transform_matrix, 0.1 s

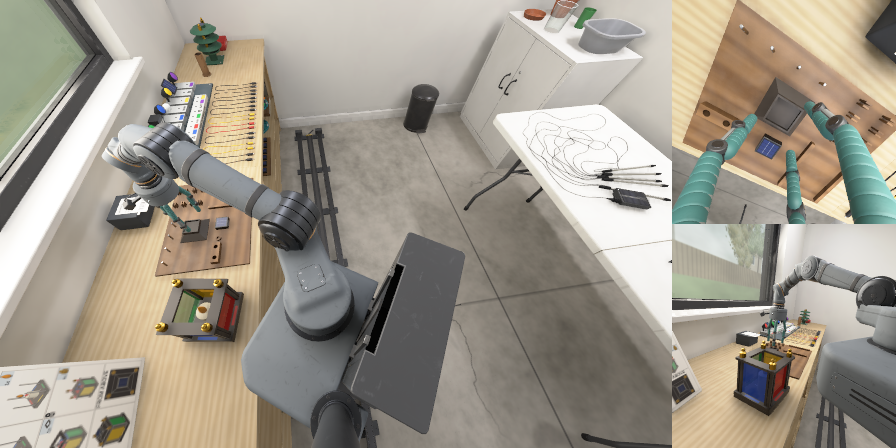R 667 -98 98, 0 0 -100, 95 32 0, 84. Base. Camera -31 107 839, 23 -48 -85, -90 -43 0
matrix: -0.318 0.948 -0.005 0.667 0.948 0.318 -0.002 -0.098 0.000 -0.005 -1.000 0.098; gripper: 0.084
base: 0.000 0.000 0.000

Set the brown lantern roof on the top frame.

matrix: -0.326 0.945 0.002 0.668 0.945 0.326 0.002 -0.098 0.001 0.003 -1.000 0.082
